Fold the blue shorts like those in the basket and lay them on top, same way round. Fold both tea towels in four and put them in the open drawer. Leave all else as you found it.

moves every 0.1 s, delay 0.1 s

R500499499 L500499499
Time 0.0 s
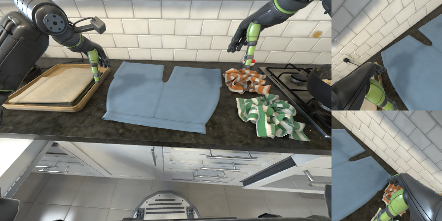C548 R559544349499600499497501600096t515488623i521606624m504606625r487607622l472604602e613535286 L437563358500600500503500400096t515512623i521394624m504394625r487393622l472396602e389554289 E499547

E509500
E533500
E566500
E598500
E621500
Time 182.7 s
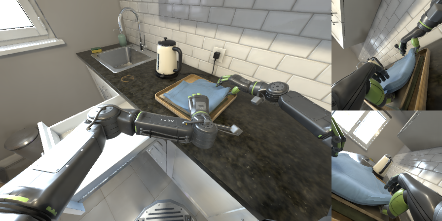C545 R574596381459579546448438559041t515518624i521575626m504575625r488575622l473577609e622573273 L537596346508579561489562422040t515481624i521426625m504426625r487425622l472423609e454573308 E497545

R507498491 L503499489
R508499489 L504499487
R508499488 L504499485
R509498487 L504498484
R510497487 L504498484
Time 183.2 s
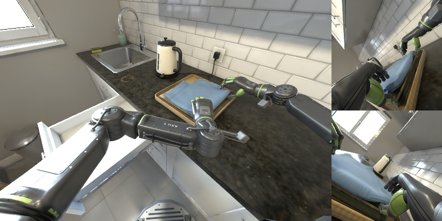C545 R579596377459579547448438559041t515518624i521575626m504575625r488575622l473577609e625572269 L540596340508579561489562422040t515481624i521426625m504426625r487425622l472423609e456575307 E497545

R509497487 L504496484
R509493487 L504494485
R508490488 L504490486
R507484490 L504485487
R506481491 L503481489
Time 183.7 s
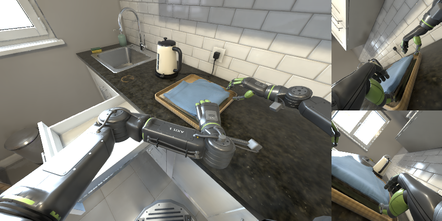C545 R584593371459579547448438559041t515519624i521575626m504575625r488575622l473577609e628569262 L542593333508579561489562422040t515481624i521426625m504426625r487425622l472423609e461575306 E497545

R504477493 L501477492
R502475495e502490498 L500475494
R501475497e501490499 L500476496e506481502
R500479497 L500480497e503478503
R500488498 L499488498e503487501
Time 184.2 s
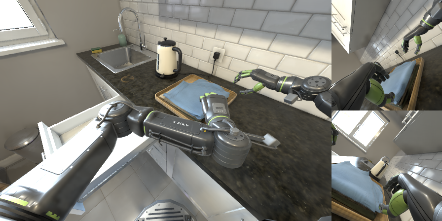C545 R586581368459579547448438559041t515519624i521575626m504575625r488575622l473577609e629564260 L543581330508579561489562422040t515481624i521426625m504426625r487425622l472423609e464569307 E497545

Le502495500
L499499499
R498499499
hold
hold
R498498498
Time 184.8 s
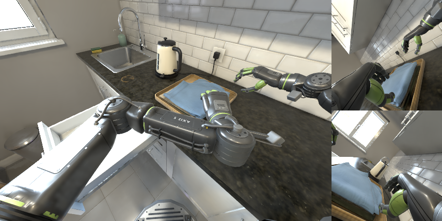C545 R586580368459579546448438559041t515519624i521575626m504575625r488575622l473577609e629563259 L543579330508579561489562422040t515481624i521426625m504426625r487425622l472423609e465565307 E497545

R497497498 L498499498
hold
hold
hold
R499494498499501499500t500491500i500510499m500509500r500510500l500508500 L489494501499501500500t500510500i500490500m500490500r500490500l501493500e491491503
R500490497498502498500 L479490504498501500500e480483506
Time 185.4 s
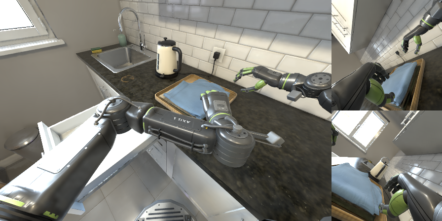C545 R586579368459579546448438559041t515519624i521575626m504575625r488575622l473577609e630563259 L543579329508579561489562422040t515481624i521426625m504426625r487425622l472423609e465565307 E497545

R499488497498502498500i500507500 L474488505497501500500e473478507
R499489497497502498500m500503500l500504500e500498501 L473488504497501500500l499496500e474476505
R500488497497503498500e500497500 L473487504498501500500e473473502
R499488496497503498500 L473488504498501501500e472477501
R499487496497502498500 L470487505497501501500e469488500
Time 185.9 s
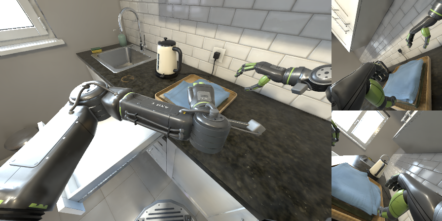C545 R587574367465583544449444565059t515510624i521584625m504584625r488585622l472587609e630561259 L529573332509581557487558420059t515491624i521416625m504416625r487415622l472413610e447551310 E497545

R499488496497503497500 L468487505496501500500e466495499
R498488496497503497500 L466488505497501501500e466495497
R498487495497503497500 L464488504497501501500e463496495
R498486495496503497500 L462488504496501500500e461497492
R498487495496504497500 L462488504496501501500
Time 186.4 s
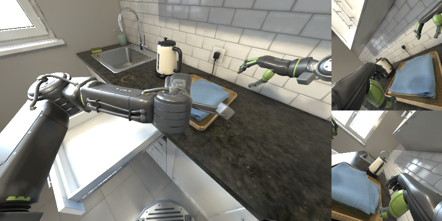C545 R587568365472587540450451571060t515510624i521584625m504584625r488585622l472587609e630559260 L511567335509585551485552416060t515491624i521416625m504416625r487415622l472413610e426548308 E497545

R497488495496504497500 L460489503497502501500
R497488495496504497500 L459491503497502501500
R497488495496504498500 L458492503496501501500
R497489495496504498500 L457493503495501501500e459499477
R496489494496504498500 L458493502495502501500e459503475
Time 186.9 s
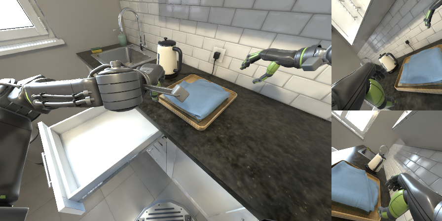C545 R587563363478591535453458578060t515510624i521584625m504584625r488585622l472587609e630557261 L491563337509588546482547413060t515491624i521416625m504416625r487415622l472413610e407549301 E497545

R495489493496504498500 L458493501496502501500e465509475
R495490493496504498500 L458494500496501501500e466508473
R495491493496505498500 L459495500496501501500
R494491492496505498500 L460495500496502501500
R494492492497504498500 L462496499496502501500
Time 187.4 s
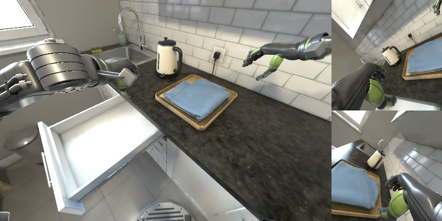C545 R585558359485594530459467585060t515510624i521584625m504584625r488585622l472587609e629555264 L469560338509592538478539410060t515491624i521416625m504416625r487415622l472413610e387552286 E497545

R494493493497503498500 L464496498496501501500
R494493493497503499500 L466496498496501501500
R494494493497504499500 L468497498497501501500
R495495493497504498500 L469497498497501501500
R495495494497503498500 L470498498497501501500
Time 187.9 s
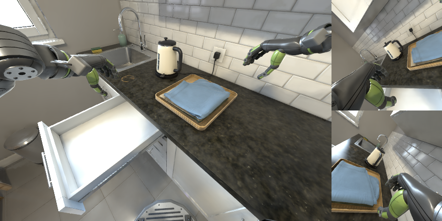C545 R583555356489596525464473589060t515510624i521584625m504584625r488585622l472587609e628554266 L450558337508595531475532409060t515491624i521416625m504416625r487415622l472413610e376553271 E497545

R495495494497502499500 L472498497497501501500
R494496494497502499500 L474498497497501501500
R495496494498503499500 L476499497498501500500
L485499498e495499487
R499498498 Le499497496
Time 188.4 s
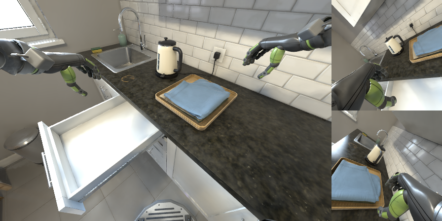C545 R580553353493598520469479593060t515510624i521584625m504584625r488585622l472587609e627552269 L434558336508596525473527408060t515491624i521416625m504416625r487415622l472413610e371554258 E497545

hold
hold
hold
hold
hold
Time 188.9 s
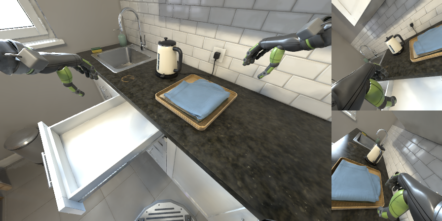C545 R580553353493598520469479593060t515510624i521584625m504584625r488585622l472587609e627552269 L433558336508596525473526407060t515491624i521416625m504416625r487415622l472413610e370554258 E497545

L500499498
hold
hold
hold
B499498498
B496494491
